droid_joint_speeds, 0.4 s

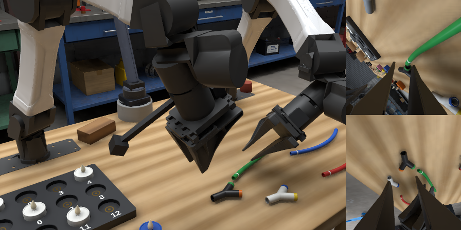R joints 21 22 82 65 64 -61, 418 -120 106, 1 47 -88, -100 9 3, 34. L joints 19 34 89 52 37 -32, 383 58 44, -22 -77 -60, 72 28 -63, 23. Camera 795 -439 421, -74 53 -42, 58 81 0

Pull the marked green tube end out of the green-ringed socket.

[0.00, 0.00, 0.00, 0.00, 0.00, 0.00, 0.55, -0.16, -0.28, -0.31, 0.34, 0.00, 0.00, 0.69]
